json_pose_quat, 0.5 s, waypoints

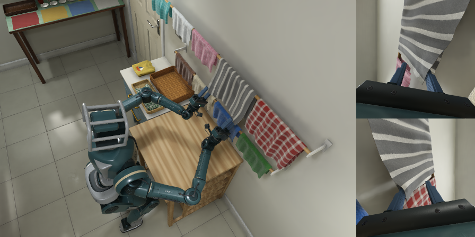R 651 -218 449, 65 0 76, -76 2 65, 51. L 655 29 454, 64 -1 77, 77 0 -64, 47. Base. Camera -5 -724 1510, 31 50 -81, 88 -48 3
{"right": {"position": [0.651, -0.218, 0.449], "rotation": [0.668, 0.243, 0.249, 0.658], "gripper": 0.051}, "left": {"position": [0.655, 0.029, 0.454], "rotation": [0.664, -0.237, 0.243, -0.666], "gripper": 0.047}, "base": [0.000, 0.000, 0.000]}

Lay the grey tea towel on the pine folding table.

{"right": {"position": [0.644, -0.218, 0.445], "rotation": [0.669, 0.242, 0.249, 0.657], "gripper": 0.030}, "left": {"position": [0.648, 0.030, 0.449], "rotation": [0.666, -0.237, 0.242, -0.664], "gripper": 0.033}}
